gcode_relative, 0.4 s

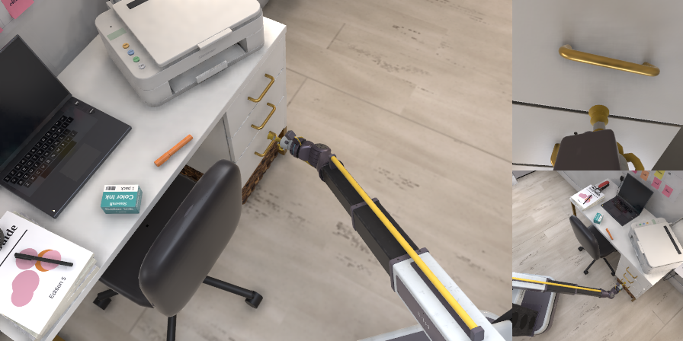R 269 -935 375, 71 -70 -12, 59 68 -44, 0. Camera 456 23 1852, -7 -49 -87, -97 24 -6

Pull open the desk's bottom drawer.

G91 G1 X21.0 Y-19.5 Z-2.3 A0.0 B-1.1 C-0.1 S0.0
